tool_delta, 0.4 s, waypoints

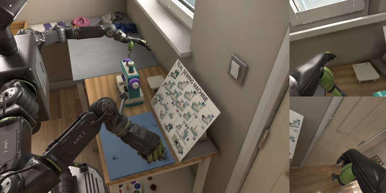R 13 639 469, 17 98 -5, 94 -17 -30, 23, tips 15 20 124, 15 73 125, 7 44 74, -10 40 66, -22 39 59. L -37 751 1289, 37 87 -32, -86 20 -47, 96, tips 15 26 115, 21 -116 118, 4 -116 120, -12 -117 116, -29 -113 96. Base. Camera 930, -1 64 77, 100 1 0

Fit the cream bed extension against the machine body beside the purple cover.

R500500500500500500501t500499500i500500500m500500500r500500500l501500500 L556465560480508507500t500497502i501501500m499500500r500500500l500500500 B500500500
